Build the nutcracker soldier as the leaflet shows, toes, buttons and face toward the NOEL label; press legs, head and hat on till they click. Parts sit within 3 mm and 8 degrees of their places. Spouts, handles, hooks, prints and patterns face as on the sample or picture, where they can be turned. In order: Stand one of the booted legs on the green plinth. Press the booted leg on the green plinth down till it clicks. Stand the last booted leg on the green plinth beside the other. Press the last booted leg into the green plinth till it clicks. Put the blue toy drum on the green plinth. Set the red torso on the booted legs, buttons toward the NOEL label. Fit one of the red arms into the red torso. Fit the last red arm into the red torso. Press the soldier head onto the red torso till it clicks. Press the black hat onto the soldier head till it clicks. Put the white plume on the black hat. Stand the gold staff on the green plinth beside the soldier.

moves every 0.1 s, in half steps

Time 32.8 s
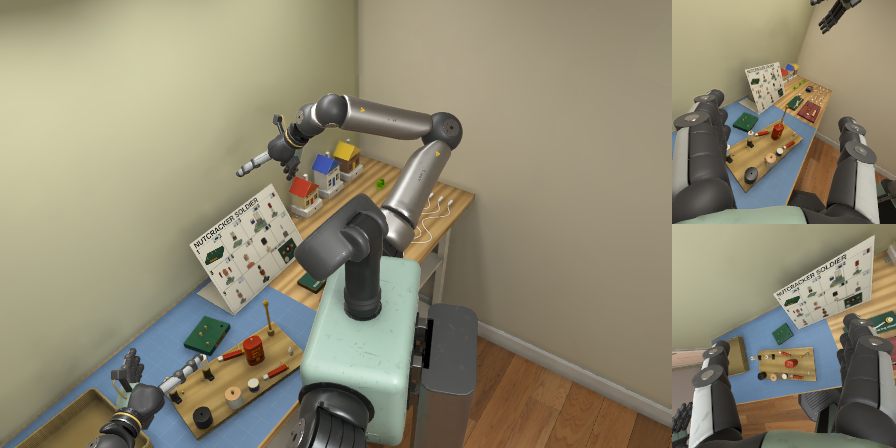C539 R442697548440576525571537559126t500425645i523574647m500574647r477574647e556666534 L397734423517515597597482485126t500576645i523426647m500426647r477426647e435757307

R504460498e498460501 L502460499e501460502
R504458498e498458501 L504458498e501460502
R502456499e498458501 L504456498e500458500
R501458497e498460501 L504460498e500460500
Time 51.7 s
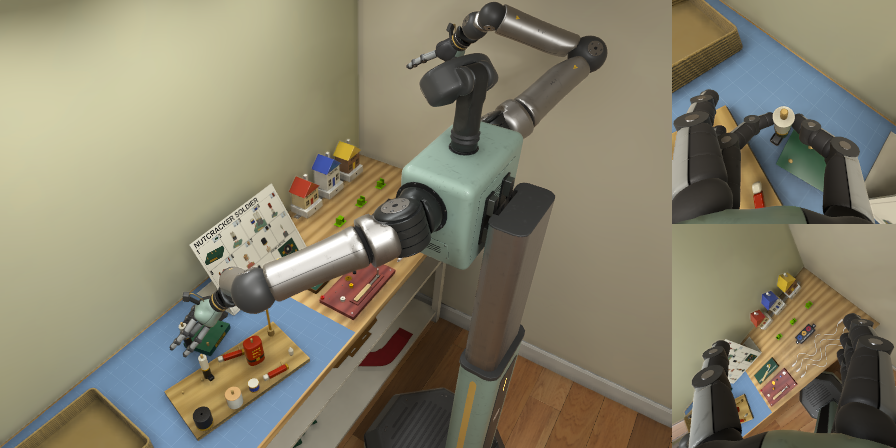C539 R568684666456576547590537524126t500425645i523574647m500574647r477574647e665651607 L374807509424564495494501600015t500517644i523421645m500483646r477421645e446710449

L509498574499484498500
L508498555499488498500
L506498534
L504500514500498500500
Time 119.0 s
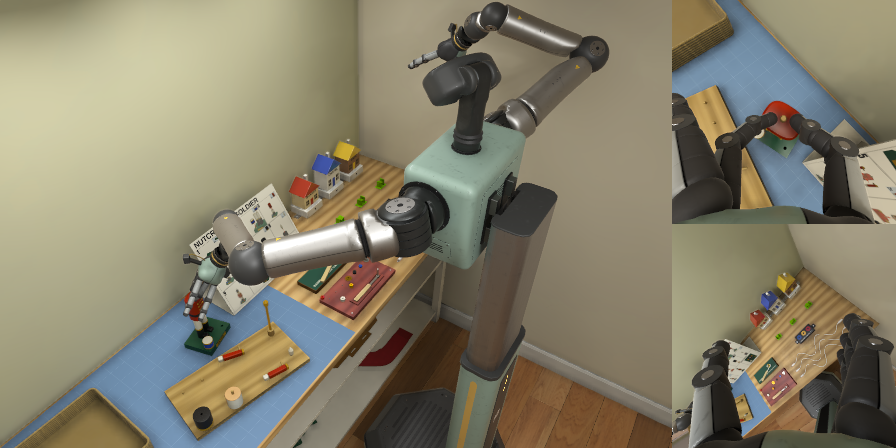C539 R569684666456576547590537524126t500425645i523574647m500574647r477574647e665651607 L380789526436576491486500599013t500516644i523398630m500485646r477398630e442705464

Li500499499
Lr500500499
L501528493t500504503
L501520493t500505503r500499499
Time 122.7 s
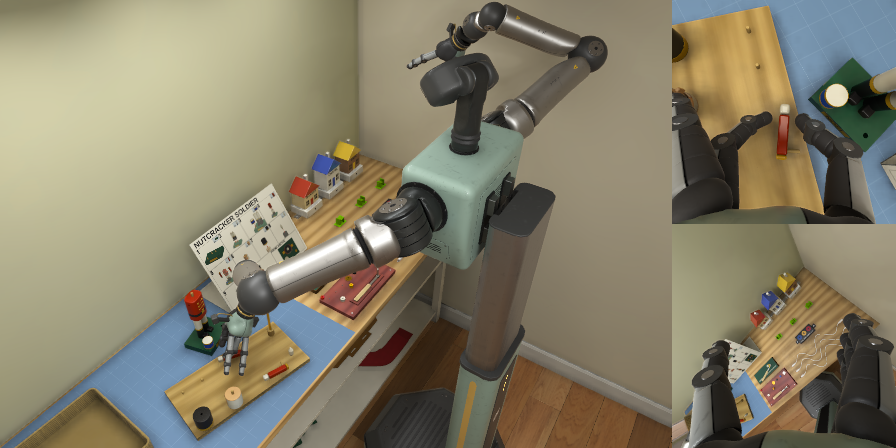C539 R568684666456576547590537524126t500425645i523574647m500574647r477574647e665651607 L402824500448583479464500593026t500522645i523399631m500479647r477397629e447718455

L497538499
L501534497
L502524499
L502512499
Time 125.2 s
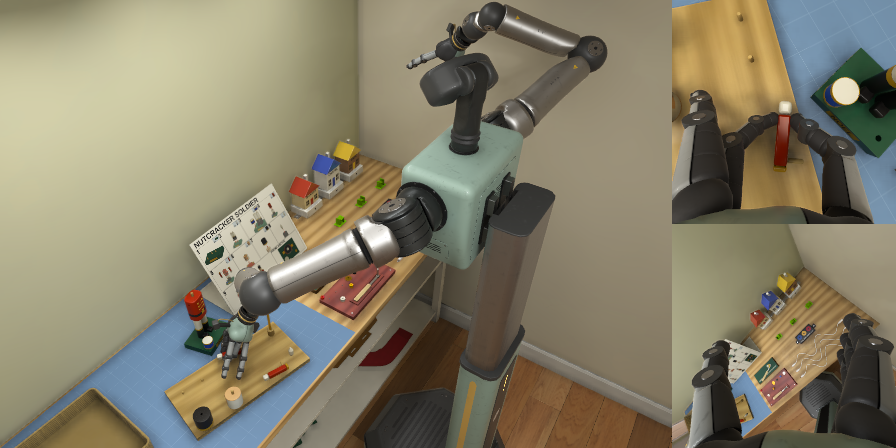C539 R568684666456576547590537524126t500425645i523574647m500574647r477574647e665651607 L401831501448583480465500594010t500515645i523414642m500487646r477411640e447720456

L460446502501526508500t500493497m500511495r500505503
L451444503499532509500
L448442504499536509500
L448442504500536511500e500452459
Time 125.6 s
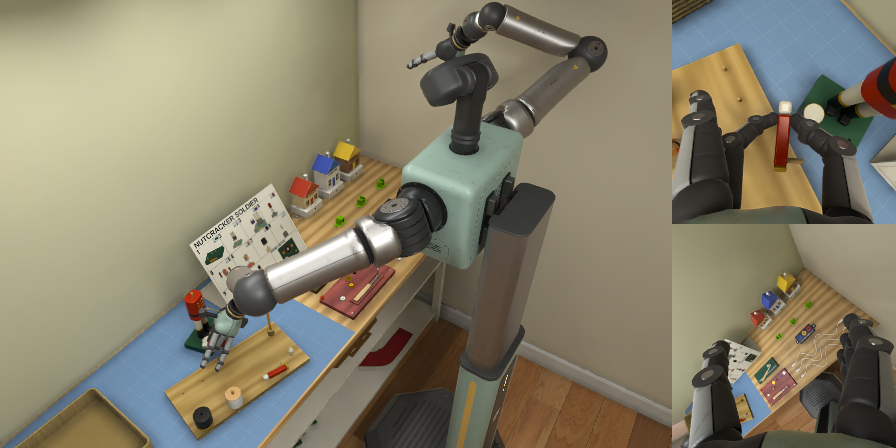C539 R568684666456576547590537524126t500425645i523574647m500574647r477574647e665652607 L390818502439579493487500599010t500515645i523414642m500487646r477416643e446711447

L447442503500536511500t500491496m500514494
L448442504500536511500t500493497m500512495r500501500
L448444504500536511500t500491496m500514494
L450446504501536508500t500493498m500512496r500502501
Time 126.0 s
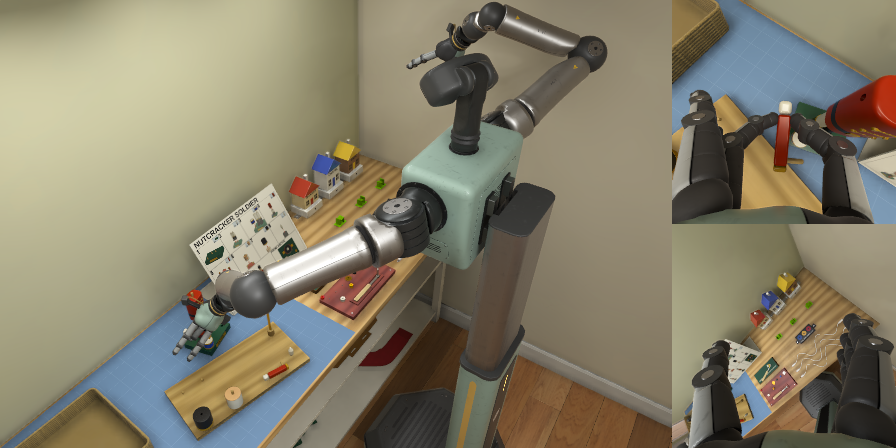C539 R568684666456576547590537524126t500425645i523574647m500574647r477574647e665652607 L379806504434574509514500599010t500515645i523414642m500487646r477418643e448703439

L453448502501532508500r500503501
L466460501500524506500
L477474501500516504500t500492497
L489486500500510504500r500502501
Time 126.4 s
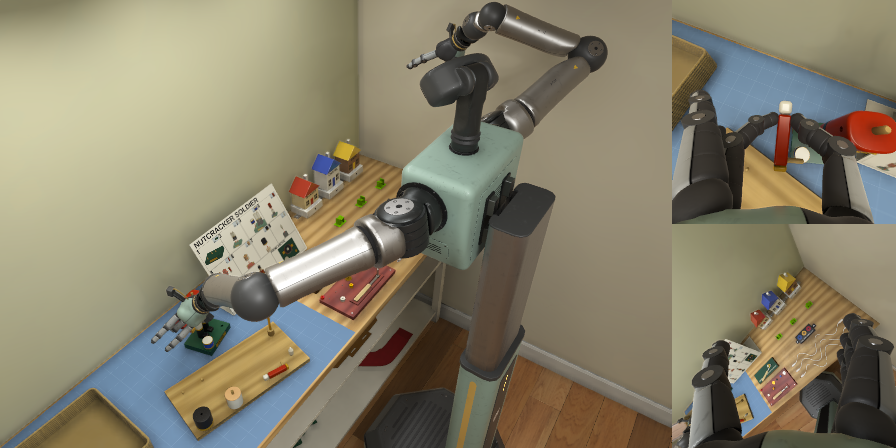C539 R568684666456576547590537524126t500425645i523574647m500574647r477574647e665652607 L370798505434572522532501595011t500516645i523414642m500487647r477421644e449699434

hold
hold
hold
L496492510
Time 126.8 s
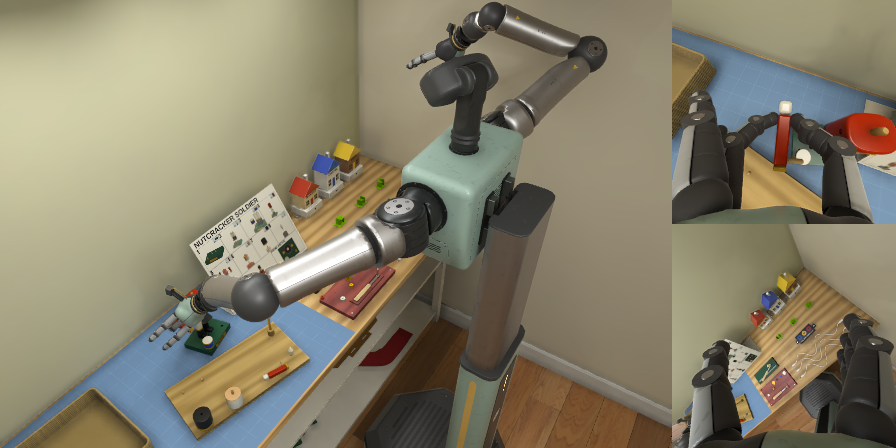C539 R568684666456576547590537524126t500425645i523574647m500574647r477574647e665652607 L370797505433571523534501594011t500516645i523414642m500487647r477422645e450699434

L486486523
L477482538502498499500
L475480543
L484482539
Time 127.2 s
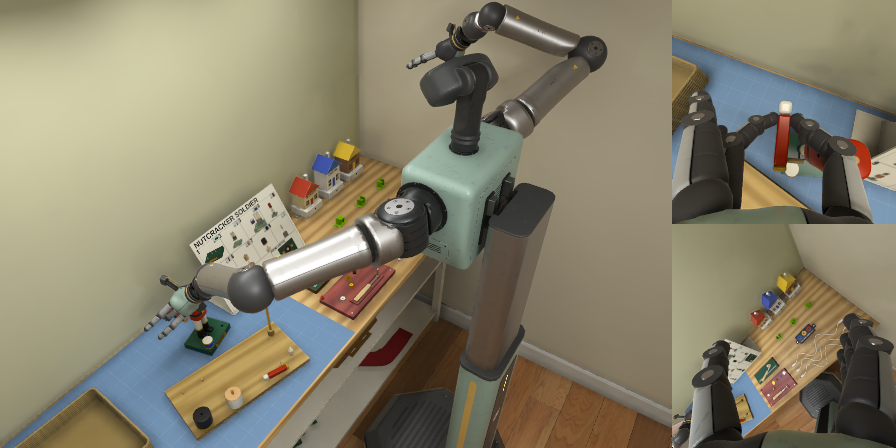C539 R568684666456576547590537524126t500425645i523574647m500574647r477574647e665651607 L365793513433571523533500594011t500516645i523414642m500487647r477422645e447699440

L493488529
L501494517
L504496509
L507498506
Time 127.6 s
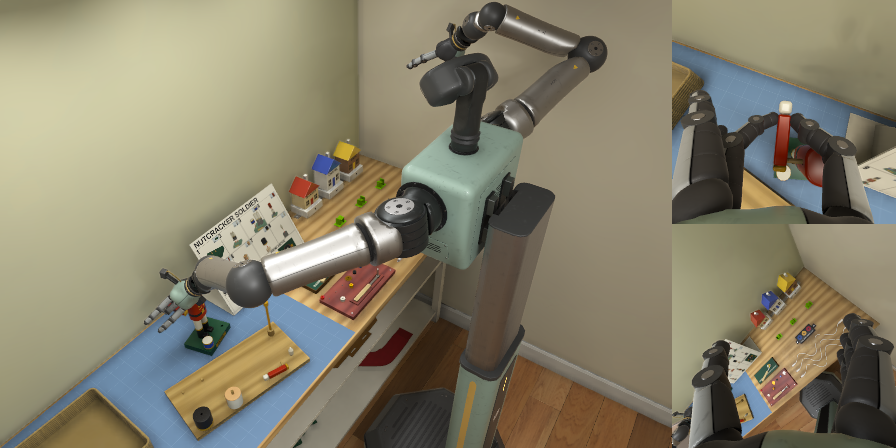C539 R568684666456576547590537524126t500425645i523574647m500574647r477574647e665652607 L364792517433571523533501595011t500516645i523413642m500487647r477422645e446699443

L504500505498500496500
L500506504492500480500
L496510506487500464500
L499506503491500473500m500513494
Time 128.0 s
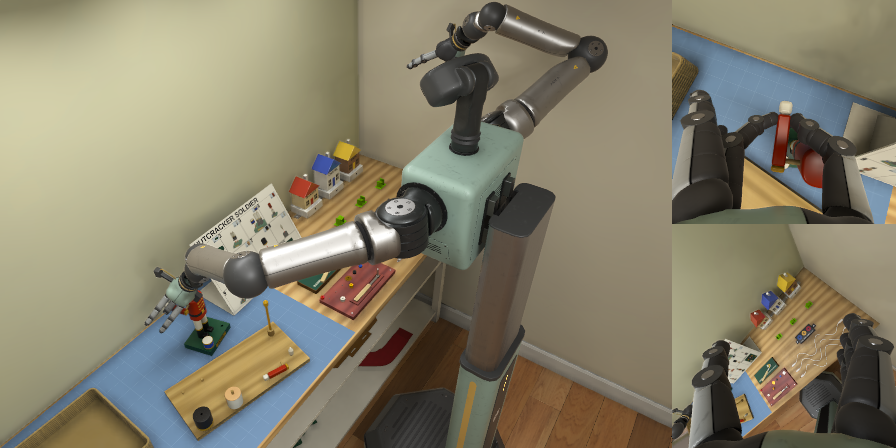C539 R568684666456576548590537524126t500425645i523574647m500574647r477574647e665651607 L364794518444580519533501594011t500515645i523413642m500487647r477422645e443698450

L502500499497500493500t500490496m500516492
L505492496506500519500t500492497m500514494
L509484496514500540500t500493498m500512495
L512482493518500549500t500492497m500513494e519510447
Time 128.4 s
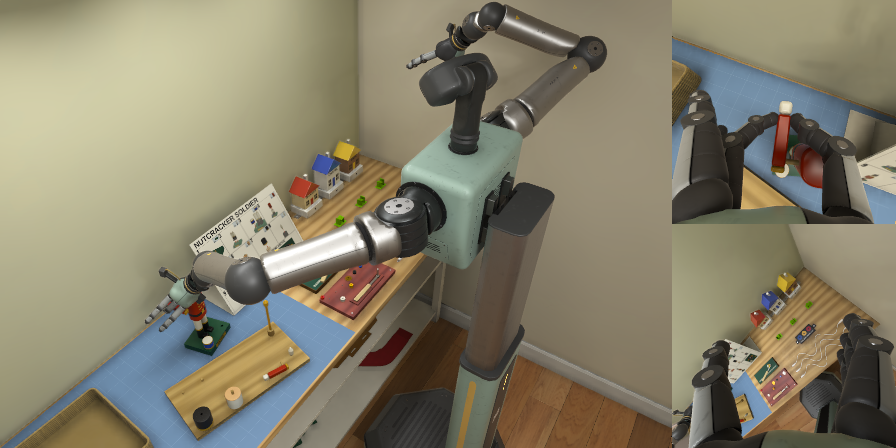C539 R568684666456576547590537524126t500425645i523574647m500574647r477574647e666652607 L365792518433570523533501594010t500515645i523413642m500487646r477422645e445699445

L512482493517500547500t500490496m500516493
L507490497512500530500t500488496m500518492
L502498499503500507500t500487494m500520490
L496504506493500483500t500489496m500518492
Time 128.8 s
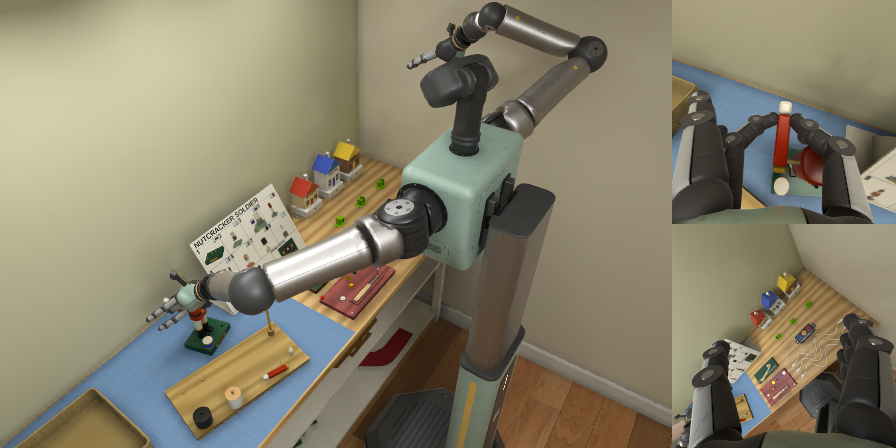C539 R568684666456576547590537524126t500425645i523574647m500574647r477574647e665652607 L366791517423559526533501594010t500515645i523413642m500487646r477422645e447701440

L493510505487500462500t500493497i500498499m500512495r500501500
L493512503485500452500m500513494
L496512500483498453500t500491496m500516493
L500506500488498470500t500489496m500518492r500499500
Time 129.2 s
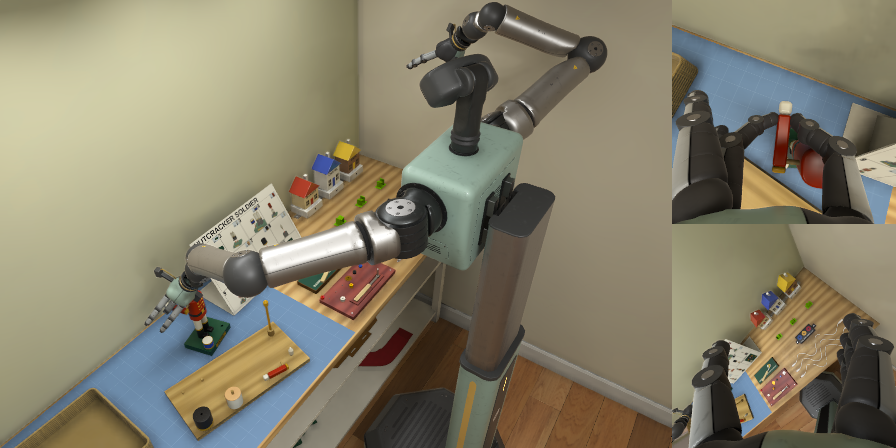C539 R568684666456576547590537524126t500425645i523574647m500574647r477574647e665652607 L364794518445582518533501594010t500515645i523412641m500487646r477423645e443698450

L502498499497500493500t500487495m500521490
L505492496506500519500t500489496m500518492
L508484494514500540500t500491496m500516493
L510482494518502549500t500493497m500513494r500501500
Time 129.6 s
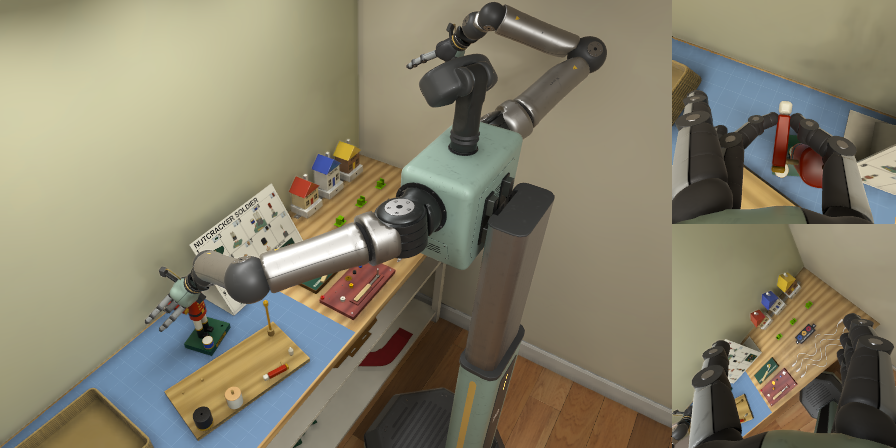C539 R568684666456576547590537524126t500425645i523574647m500574647r477574647e665652607 L365792518433570523533501594010t500515645i523412640m500487646r477422645e445699445

L513484495517502547500t500491497m500516493
L509490496512500530500t500489496m500518492
L502498499503500507500t500487495m500520490r500499500
L495506504493500483500t500489496m500518492
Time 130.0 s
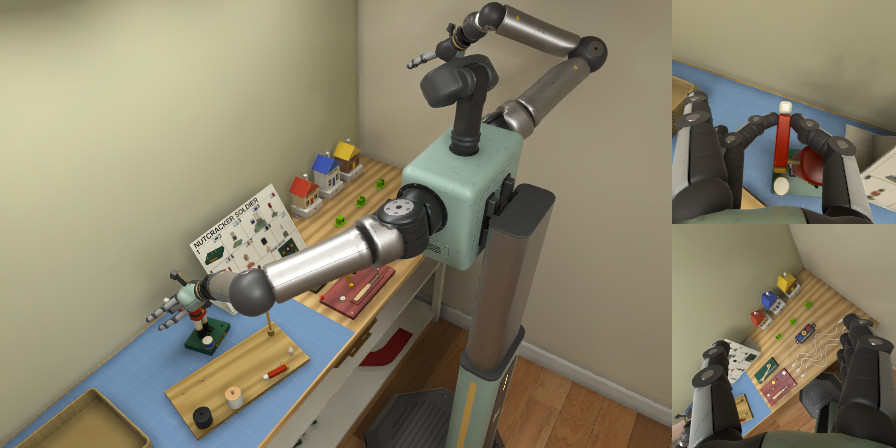C539 R568684666456576547590537524126t500425645i523574647m500574647r477574647e665652607 L366791517423559526533501594010t500515645i523412640m500487646r477422645e447702440

L492510506487500462500t500493497m500512495
L493512503485498452500t500492497m500513495
L496510500483498453500t500491496m500516493
L500506500489498468500t500489496m500518492
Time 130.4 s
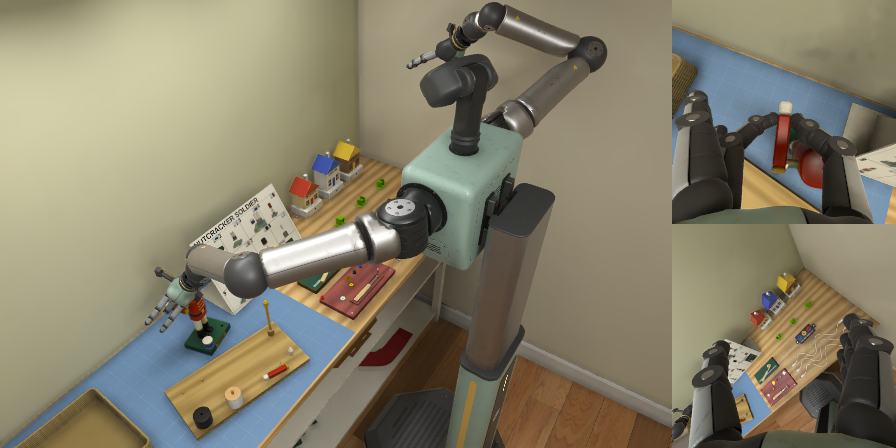C539 R568684666456576547590537524126t500425645i523574647m500574647r477574647e665652607 L364794518443580519533501594010t500515645i523412640m500487646r477422645e443699449

L502500499496498491500t500487495m500521490
L505492496506500519500t500489496m500518492
L509484496513502536500t500494498m500512495
L508488494510500528500t500493497m500513494
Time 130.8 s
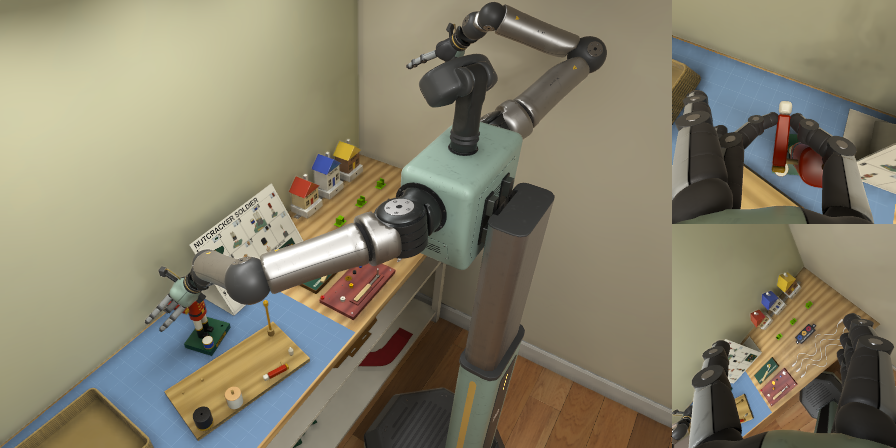C539 R568684666456576547590537524126t500425645i523574647m500574647r477574647e665652607 L365793518435573522533501594010t500515645i523412640m500487646r477422645e445699445

Lt500491496m500516493
Lt500492497m500513494
L501500502t500493497m500512495
Lt500495498m500509496
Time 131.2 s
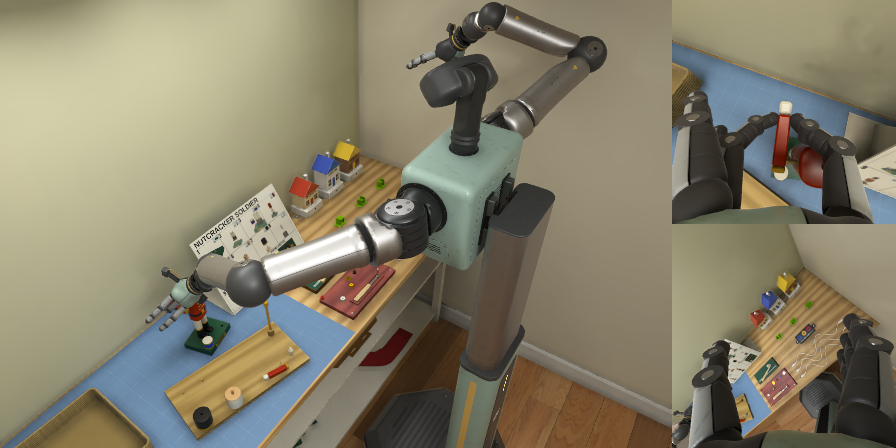C539 R568684666456576547590537524126t500425645i523574647m500574647r477574647e665652607 L365793518433571522533501594010t500515645i523412640m500487646r477422645e445700444

Lt500498500m500503499
Lt500501500m500501500
Lm500500499
Lt500501500m500500499
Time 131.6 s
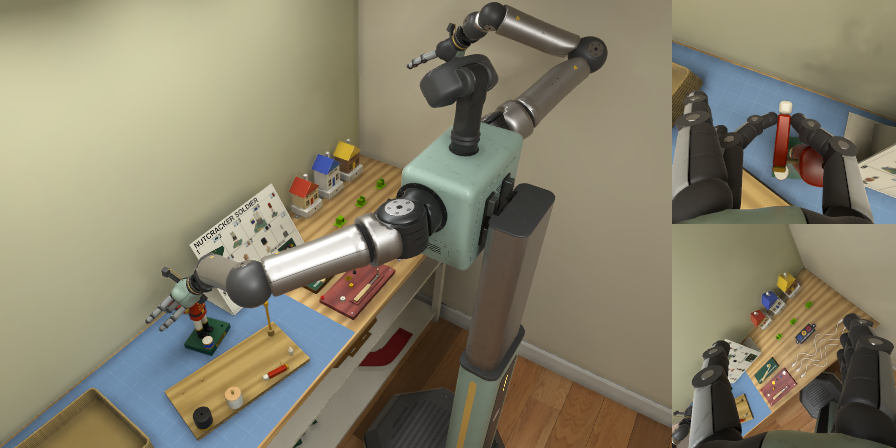C539 R568684666456576548590537524126t500425645i523574647m500574647r477574647e665652607 L365792518433571522533501595014t500517645i523412640m500486646r477422645e445700444

Lt500501500m500499500
Lt500503500m500497500
Lt500508499i500495497m500492500r500492496
Lt500506500i500493495m500493500r500486492
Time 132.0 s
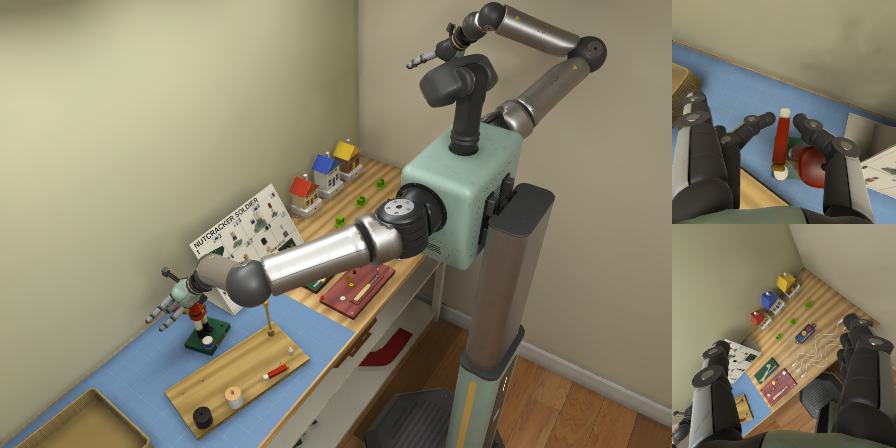C539 R568684666456576547590537524126t500425645i523574647m500574647r477574647e665652607 L365793518433571522533501595019t500520645i523411640m500482646r477421645e445700444

Lm500496500r500483489
L501496497i500491492r500484489
L501484497r500488491
L504472500t500502500i500493494m500498500
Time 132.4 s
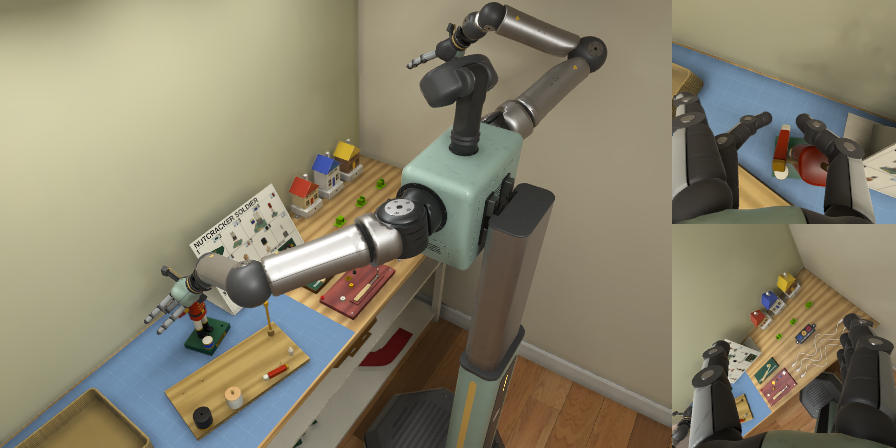C539 R568684666456576547590537524126t500425645i523574647m500574647r477574647e665652607 L365790518433571522533501595027t500523645i523404635m500478646r477400632e445699444

L522470506502502499500t500505500i500493494m500495500r500497497
L541478511t500509500i500493494m500491500r500498498e505488485
L552492511502502499500t500511500i500496496m500489500e504488488
L556504514t500512500m500488500
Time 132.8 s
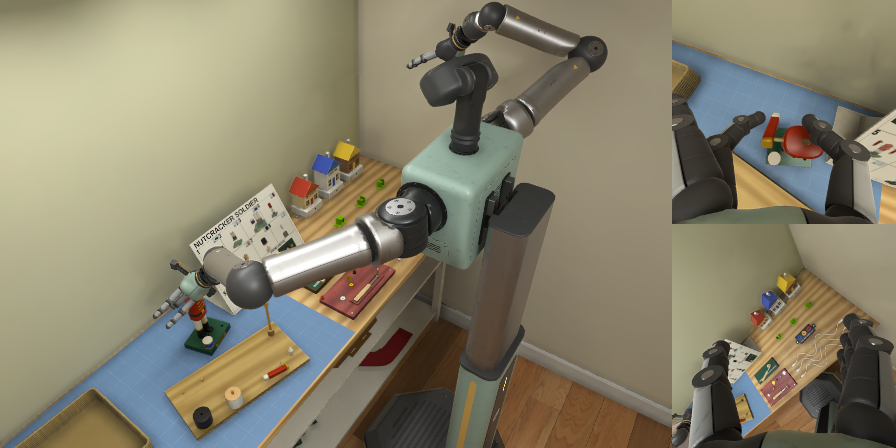C539 R568683666456576548590537524126t500425645i523574647m500574647r477574647e665652607 L372787520434571524534500594042t500531645i523398630m500470647r477398630e446697440

L543506510500502500500t500512500m500488500
L528504506500502500500t500513500m500488500
L513502501t500513500m500488500
L506500500t500513500m500489500
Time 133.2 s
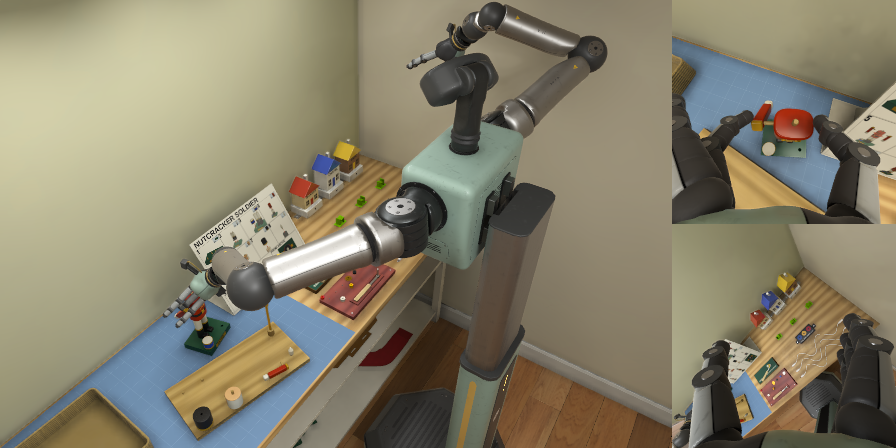C539 R568684666456576547590537524126t500425645i523574647m500574647r477574647e665651607 L379788522434571525535500594074t500546645i523397629m500455647r477398629e447697439

Lt500513500m500489500
Lm500491500
hold
hold
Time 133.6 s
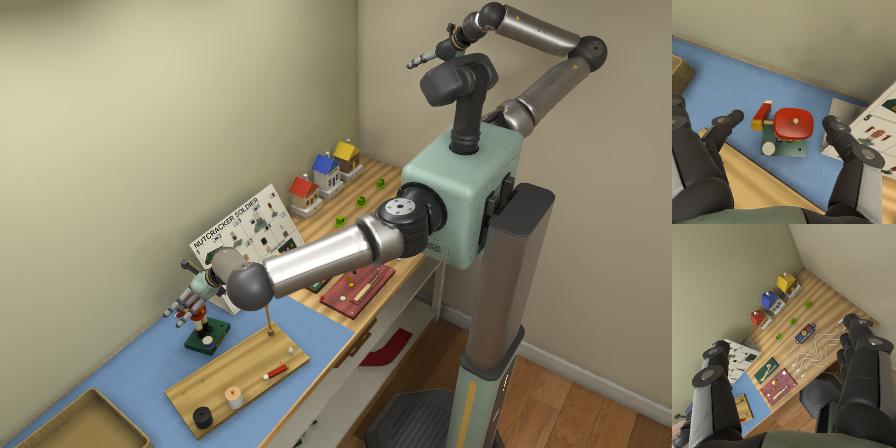C539 R568684666456576547590537524126t500425645i523574647m500574647r477574647e665652607 L379788522434571525535500594093t500556645i523397629m500445647r477398629e447697439

Lm500499500
hold
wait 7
L501512497
L501526497
